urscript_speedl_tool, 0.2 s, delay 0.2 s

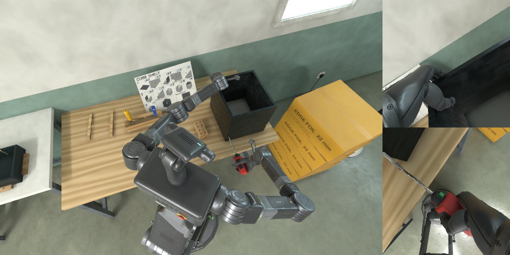R 247 1208 433, -85 49 -17, 44 86 27, 0, tips 19 38 119, 20 51 121, 6 31 98, -10 37 110, -24 47 100. L 172 1009 944, 14 96 24, 22 21 -95, 47, tips 15 -16 124, 21 -78 126, 4 -78 125, -13 -79 121, -27 -80 109. Base. Camera 2033, -1 86 51, 100 2 0

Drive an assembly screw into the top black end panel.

speedl(in_tool([0.017, 0.003, -0.001, 0.00, 0.00, 0.00]), a=5) # right
rq_move(255) # right
set_thumb([0.000, 0.000, 0.000]) # right
set_index([0.000, 0.000, 0.000]) # right
set_middle([0.000, 0.000, 0.000]) # right
set_ring([0.000, 0.000, 0.000]) # right
set_little([0.000, 0.000, 0.000]) # right
speedl(in_tool([0.000, 0.000, 0.000, 0.00, 0.00, 0.00]), a=5) # left
rq_move(130) # left
set_thumb([0.000, 0.000, 0.000]) # left
set_index([0.000, 0.000, 0.000]) # left
set_middle([0.000, 0.000, 0.000]) # left
set_ring([0.000, 0.000, 0.000]) # left
set_little([0.000, 0.000, 0.000]) # left
set_base([0.000, 0.000, 0.00])
